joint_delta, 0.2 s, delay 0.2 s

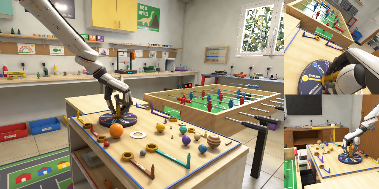R joints -10 20 115 -62 24 72, 658 55 843, 0 1 -100, 95 -32 0, 19, tips 22 47 176, 34 88 178, 9 88 177, -14 57 93, -30 56 84. Torso joints 452. Base. Camera 292 -677 1101, 56 80 -21, 82 -57 2

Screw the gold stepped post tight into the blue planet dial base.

R464522467461632606484t502526491i498488496m500488496r500500493l501501494 B500500500
